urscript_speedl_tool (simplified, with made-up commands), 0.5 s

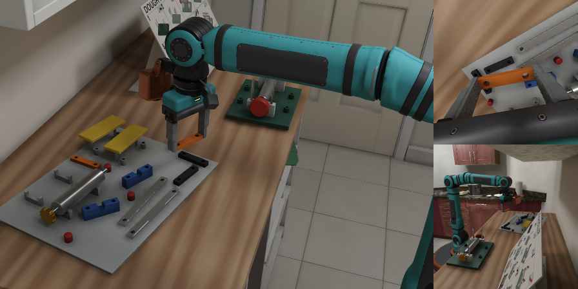R -24 670 1037, 0 100 -1, -71 -1 -71, 77. Camera 807, 3 55 84, 100 -6 0

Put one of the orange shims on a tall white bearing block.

speedl(in_tool([-0.073, -0.213, -0.032, 0.01, -0.01, 0.69]), a=5)
rq_move(99)
